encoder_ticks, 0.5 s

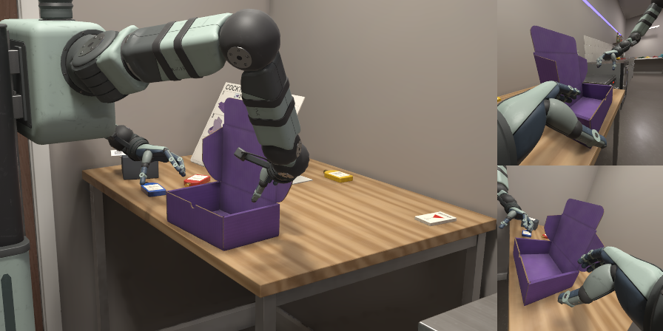R joints 129 64 -1 115 -25 -23 -76, 397 -216 921, -8 59 -80, 76 56 33, 64, tips 13 1 105, 17 77 105, 4 78 106, -11 78 103. L joints 94 59 19 116 -37 -22 -74, 329 124 878, -26 -76 -59, -78 53 -33, 81, tips 12 10 103, 18 -88 105, 3 -89 105, -11 -90 102. Torso joints 758. Base. Camera -357 -1296 1307, 54 81 -25, 83 -55 1
3515,2781,2038,3360,1766,1781,1189,64,13,1,105,17,77,105,4,78,106,-11,78,103,3112,2722,2263,3370,1629,1794,1212,81,12,10,103,18,-88,105,3,-89,105,-11,-90,102,758,0,0,2048

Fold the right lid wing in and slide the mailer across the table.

3418,2836,2152,3276,1727,1809,1413,64,13,2,105,18,78,106,4,78,106,-11,78,103,3170,2500,2364,3564,1731,2210,1092,81,12,10,103,18,-89,104,3,-90,105,-11,-90,102,759,0,0,2048
